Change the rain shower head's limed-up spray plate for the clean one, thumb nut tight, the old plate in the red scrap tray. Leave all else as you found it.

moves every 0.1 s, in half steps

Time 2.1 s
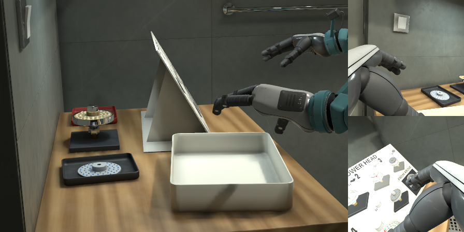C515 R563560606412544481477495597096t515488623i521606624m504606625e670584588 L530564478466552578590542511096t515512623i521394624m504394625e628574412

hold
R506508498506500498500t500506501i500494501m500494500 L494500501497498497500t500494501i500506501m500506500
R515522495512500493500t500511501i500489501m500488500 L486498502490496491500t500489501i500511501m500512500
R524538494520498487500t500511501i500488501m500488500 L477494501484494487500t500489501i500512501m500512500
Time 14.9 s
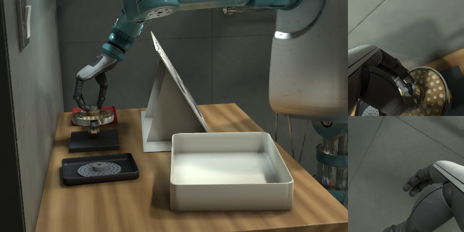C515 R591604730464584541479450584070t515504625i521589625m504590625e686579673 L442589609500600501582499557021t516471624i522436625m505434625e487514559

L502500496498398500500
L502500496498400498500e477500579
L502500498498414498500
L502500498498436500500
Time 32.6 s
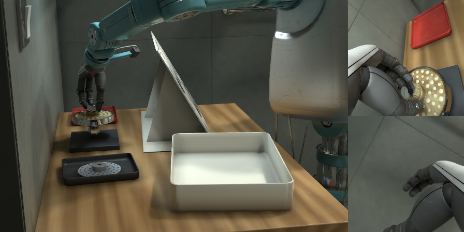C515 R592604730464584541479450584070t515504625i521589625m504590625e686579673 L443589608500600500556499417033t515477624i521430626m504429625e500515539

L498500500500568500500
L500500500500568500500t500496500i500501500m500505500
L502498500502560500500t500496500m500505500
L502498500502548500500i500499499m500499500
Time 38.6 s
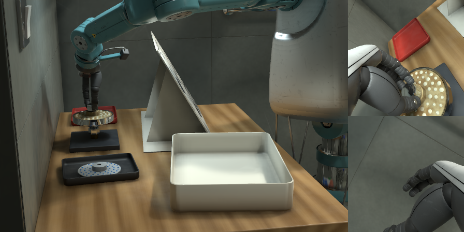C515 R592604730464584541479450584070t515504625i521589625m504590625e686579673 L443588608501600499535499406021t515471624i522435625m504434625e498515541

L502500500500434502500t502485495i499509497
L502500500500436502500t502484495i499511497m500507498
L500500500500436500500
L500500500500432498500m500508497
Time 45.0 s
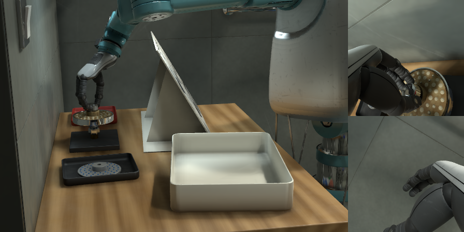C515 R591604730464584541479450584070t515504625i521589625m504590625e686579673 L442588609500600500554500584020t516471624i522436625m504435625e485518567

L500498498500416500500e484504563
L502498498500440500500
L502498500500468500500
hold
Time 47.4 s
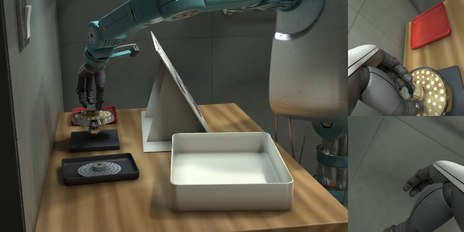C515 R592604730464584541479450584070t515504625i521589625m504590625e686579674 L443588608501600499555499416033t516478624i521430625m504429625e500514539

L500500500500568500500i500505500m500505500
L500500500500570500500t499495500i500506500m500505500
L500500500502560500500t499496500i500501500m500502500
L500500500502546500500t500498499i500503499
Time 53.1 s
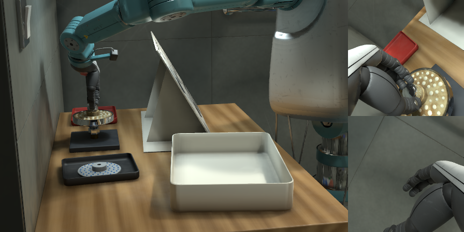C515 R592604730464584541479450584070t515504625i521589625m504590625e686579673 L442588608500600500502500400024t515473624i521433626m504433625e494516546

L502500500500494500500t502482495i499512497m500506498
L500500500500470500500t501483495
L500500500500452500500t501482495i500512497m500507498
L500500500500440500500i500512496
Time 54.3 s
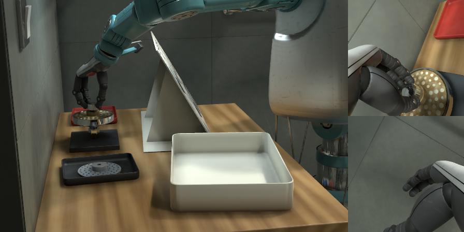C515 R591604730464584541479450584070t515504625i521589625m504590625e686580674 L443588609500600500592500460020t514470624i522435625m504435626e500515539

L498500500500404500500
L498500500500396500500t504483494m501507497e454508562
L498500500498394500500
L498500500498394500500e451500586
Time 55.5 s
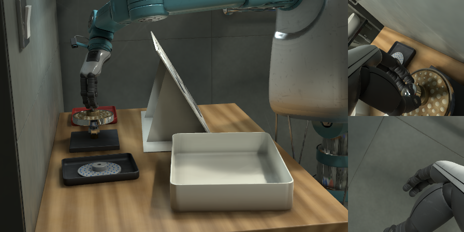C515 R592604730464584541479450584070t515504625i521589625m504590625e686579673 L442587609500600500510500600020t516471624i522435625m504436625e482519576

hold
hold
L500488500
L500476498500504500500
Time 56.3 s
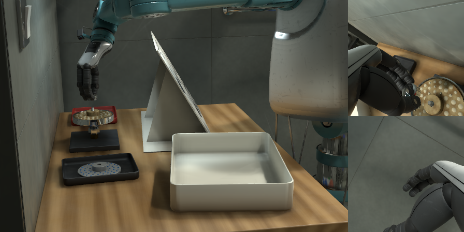C515 R592604730464584541479450584070t515504625i521589625m504590625e686579673 L442580603502600499535500594020t515471624i522436625m504435625e484517568

L506500444504570494500
L506500442510572492500
L506506444514574492500
L506516448516574495500
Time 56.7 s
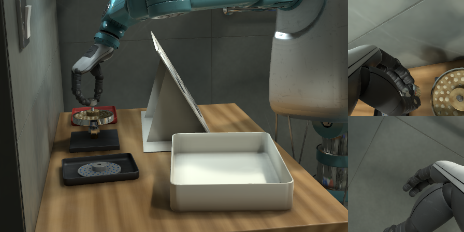C515 R592604730464584541479450584070t515504625i521589625m504590625e686579673 L444581592507600504577492563020t515471624i522436625m504435625e494515546

L506532454512574500500e569496414
L503548460508574506500e564498430
L501562466504576508500e550500452
L501572468500574510500
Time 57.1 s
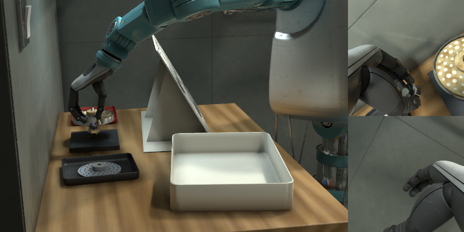C515 R592604730464584541479450584070t515504625i521589625m504590625e686579673 L444592584506600505599493514020t515471624i522436625m504435625e507514532

L501578470498568512500
L501578476496560512500
L501570484496540508500
L500560492498520502500
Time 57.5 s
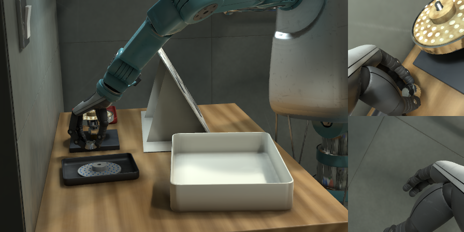C515 R592604730464584541479450584070t515504625i521589625m504590625e686579673 L444607579500600500597500477020t515471624i522436625m504435625e508514531

L500544498
L500530498
L500514500500500502500
L500504500
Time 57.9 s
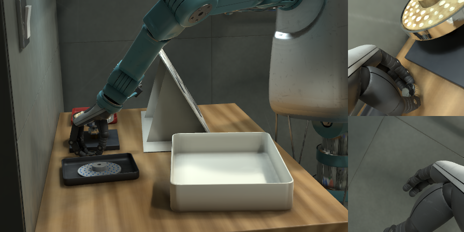C515 R592604730464584541479450584070t515504625i521589625m504590625e686579673 L444612579500600500597500476020t515471624i522436625m504435625e505515534

hold
hold
Lt501491498i499506499m500503499
Lt500499500i500501500m500501500
L500498500t500501500i500499500m500499500
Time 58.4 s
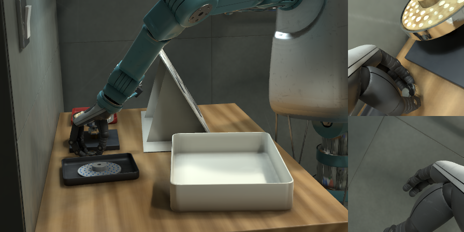C515 R592604730464584541479450584070t515504625i521589625m504590625e686579673 L444612579500600500597500476022t515472624i522435626m504435625e505515534

L500494500t500501500i500498500m500498500
L500478500t500501500i500498500m500497500
L500460500498502498500t500502500i500497500m500497500
L500440500498510494500t500508500i500492500m500492500
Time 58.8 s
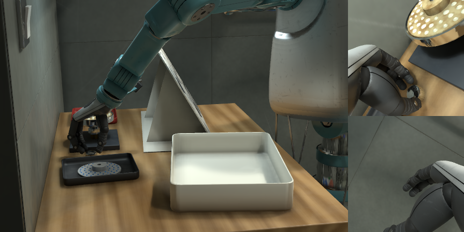C515 R591604730464584541479450584070t515504625i521589625m504590625e686579673 L444608579500600500597500475026t514474624i522432626m504432625e507514532

L500426504500522490500t500509500i500491500m500491500e527474479
L502424508502534488500t501507500
L502430510502544486500i499497500
L502434514506550490500
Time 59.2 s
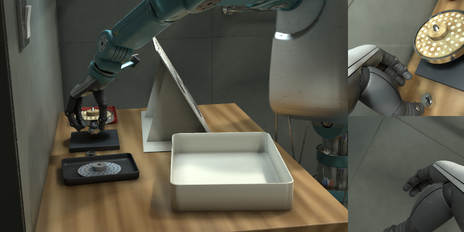C515 R592604730464584541479450584070t515504625i521589625m504590625e686579673 L445593580508600499589492455044t515482624i522424626m504423625e511508529

L501438520512556500500t500501500
L503444524516560513500
L503458524515558523500
L505472526517556531500
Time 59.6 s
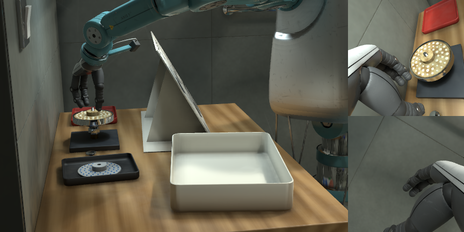C515 R592604730464584541479450584070t515504625i521589625m504590625e686579673 L445581585502600506564503423045t515483624i521423626m504423626e514510526

L505484530517552537500
L503490534515552539500
L503494536513552538500
L503498540511550538500
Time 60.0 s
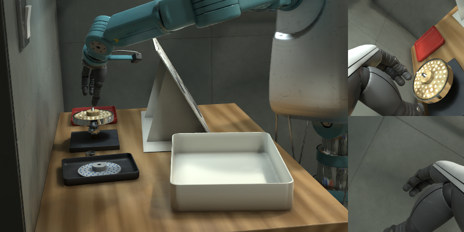C515 R592604730464584541479450584070t515504625i521589625m504590625e686579673 L445578592481596520527525407045t515483624i521423626m504423626e517518525

L505500540507546534500
L503500536505540528500
L501498530503532522500
L501500520502522514500
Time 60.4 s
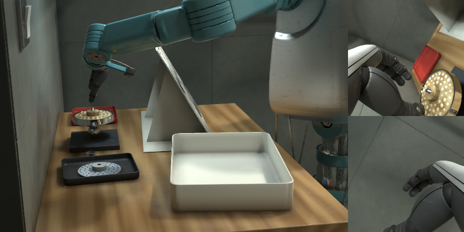C515 R592604730464584541479450584070t515504625i521589625m504590625e686579673 L445578600468589532494531405045t515483624i521423626m504423626e515524527

L502500510502512506500
hold
hold
hold
hold
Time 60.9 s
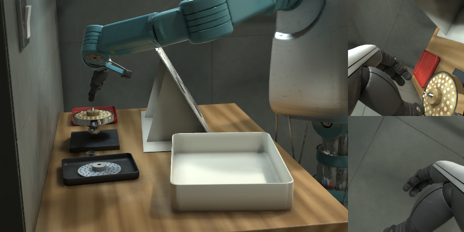C515 R592604730464584541479450584070t515504625i521589625m504590625e686579673 L445578602468588534488532406045t515483624i521423626m504423626e514525528

L498504504496492494500
L496508508493484484500
L496510514491478478500
L493512516487472474500
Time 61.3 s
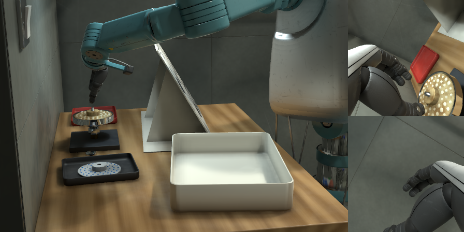C515 R592604730464584541479450584070t515504625i521589625m504590625e686579673 L445579603473592528500528404045t515483624i521423626m504423626e511522529

L491516520483466469500
L491518522481462467500
L491522522479462469500
L491526520479464473500
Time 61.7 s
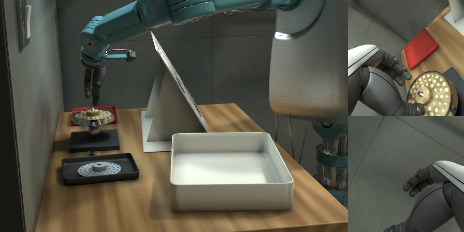C515 R592604730464584541479450584070t515504625i521589625m504590625e686579673 L444583606490599510529512405045t515483624i521423626m504423626e504516535

L493534516483472479500
L496540510488480488500
L498536504494490494500
L500528500
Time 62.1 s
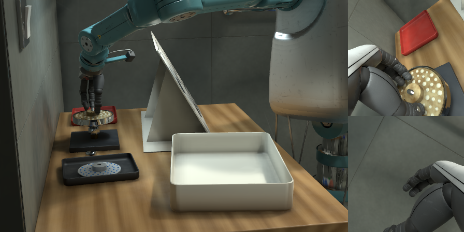C515 R591604730464584541479450584070t515504625i521589625m504590625e686579673 L443591608500600500544500410045t515483624i521423626m504423626e499515540

L500516500
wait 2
Lm501500500
hold
Lt500494500i500506500m500506500
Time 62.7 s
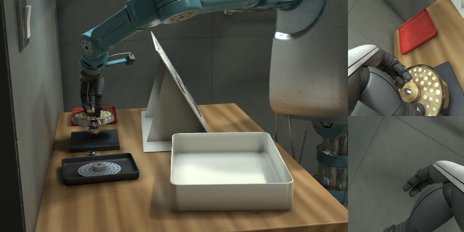C515 R592604730464584541479450584070t515504625i521589625m504590625e686579673 L443592609500600500544500410044t515483624i521424625m504423625e499516541

Lt500489500i500511500m500511500
Lt500488500i500511500m500511500
Lt500493499i500505499m500502499
Lt501488497i500507498m500503498
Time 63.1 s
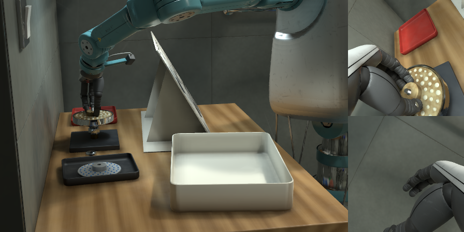C515 R592604730464584541479450584070t515504625i521589625m504590625e686579673 L443592609500600500544500410029t515475624i521432625m504431625e498516541

Lt501482495i500510497m500505498
Lt501484495m500506498
Lt501483496i499511497m500507498
hold
Li499511497
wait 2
L500498498
L500490498
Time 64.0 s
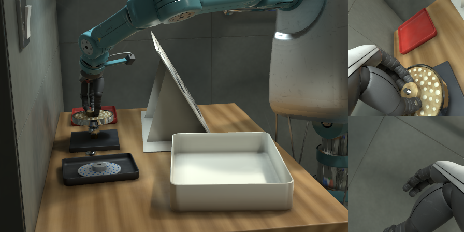C515 R592604730464584541479450584070t515504625i521589625m504590625e686579673 L443592609500600500544499410026t515473624i521433625m504432625e499516541

L500478498t501486496i500509497m500506498
L500466500t501489497i500507498m500505499
L500452502
L498444508500498500500
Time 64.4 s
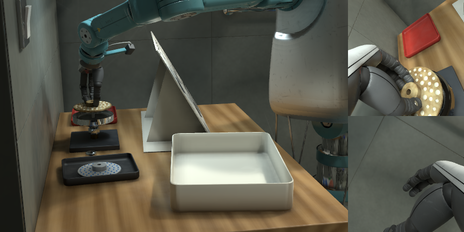C515 R591604730464584541479450584070t515504625i521589625m504590625e686579673 L443584609500600500544500410026t515474624i521433625m504432625e500515539

L493450538502494500500
L487464574504492498500
L483482599504488498500
L482496607502486496500
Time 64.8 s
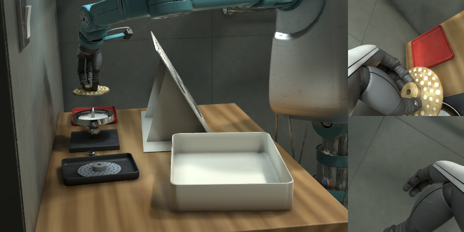C515 R592604730464584541479450584070t515504625i521589625m504590625e686579673 L440578625501600502550501413026t515474624i521433625m504432625e495515545

L486508610500486496500t500487497i499508498m501505498e449496582
L492520610498484498500t501486496i499509498m501506498e455492589
L494532606496482500500t501484496i499510498
L499548600496480502500t501483495i500511497m500507498
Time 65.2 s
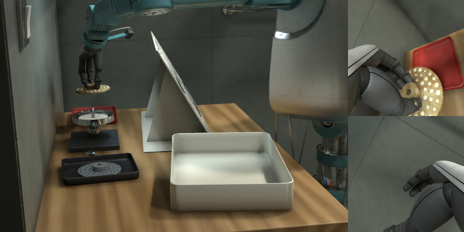C515 R592604730464584541479450584070t515504625i521589625m504590625e686579673 L438583647503600500560498420026t515474624i521433625m504432625e485514564

L495554598498480504500
L491552596500482504500
L489550586500484504500
L492548572500486504500
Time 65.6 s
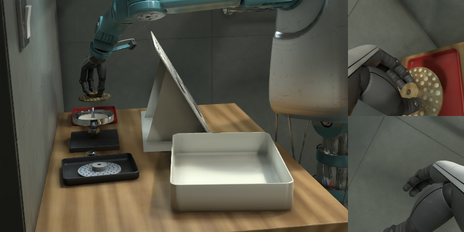C515 R592604730464584541479450584070t515504625i521589625m504590625e686579673 L436594666501600499570499428026t515474624i522434625m504432625e481519585

L495546544502490504500
L495542522
L496526506
L500510500500500500500t501488497i499506498m500505498
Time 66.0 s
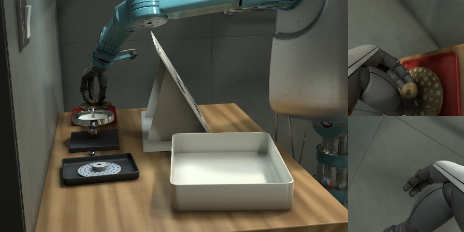C515 R591604730464584541479450584070t515504625i521589625m504590625e686579673 L436600671500600500572500431026t515474624i522434625m504432625e482523593

hold
L500500498
hold
L500508500
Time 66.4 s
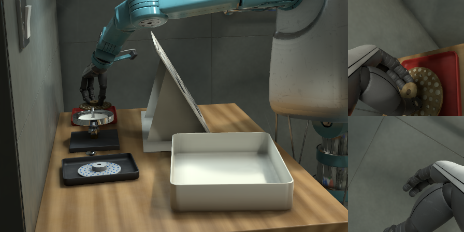C515 R592604730464584541479450584070t515504625i521589625m504590625e686579673 L436600670500600500572500431026t515474624i521433625m504432625e482523593

L500522500
L498534500
L498540500e503514516
L500536500
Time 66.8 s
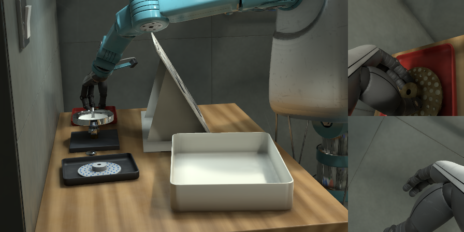C515 R592604730464584541479450584070t515504625i521589625m504590625e686579673 L436608670500600500572500431026t515474624i521433625m504432625e482526595

L500526500
L500516500
hold
Lt500487497i499508499
Lt500488498i500507499
Lt500487497
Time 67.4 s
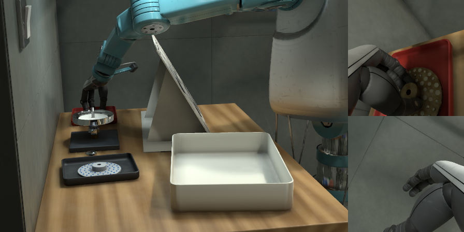C515 R592604730464584541479450584070t515504625i521589625m504590625e686579673 L436610670500600500572500431027t515475624i521433625m504432625e483528597

Lt500489498i500506499m501504499
Lt500496499i500502499m500501499
L500500500t500501500i499499500m500499500
Lt500501500i499499500m500499500
L500496500t500502500i500498500m500498500
L500480500t500502500i500497500m500497500
L500462498t500506500i500494500m500494500
L501446484500504502500t500506500i500493500m500494500
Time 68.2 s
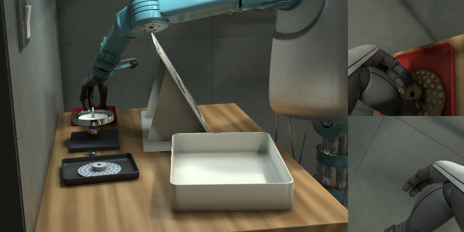C515 R592604730464584541479450584070t515504625i521589625m504590625e686579673 L436606670500600500572500431035t515478624i521429625m504428625e482526595

L499440466500510506500t500505500
L496438442500516508500
L495442422500522510500
L495448410498524512500
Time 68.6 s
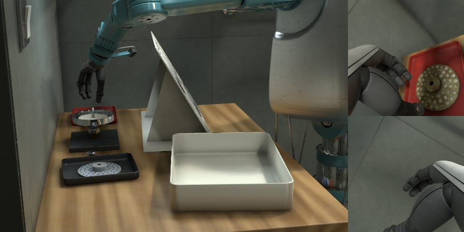C515 R591604730464584541479450584070t515504625i521589625m504590625e686579673 L435594659494600500564504423044t515483624i521424625m504424625e482519580

L497452404498526514500
L499454402498526514500
L499458400498524514500
L499462400498522514500
